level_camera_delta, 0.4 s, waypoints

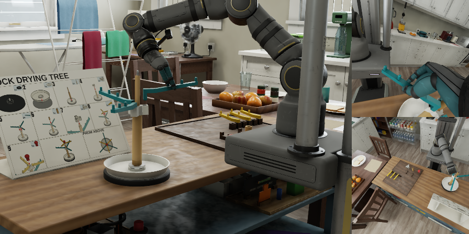R -3 237 1502, 47 88 6, 13 0 -99, 0, tips 14 30 104, 14 50 105, 5 38 53. Base. Camera 495, 0 21 98, 100 -2 0

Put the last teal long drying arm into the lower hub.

R501502495500496500499t502514495i502485494m500500500 B500500500
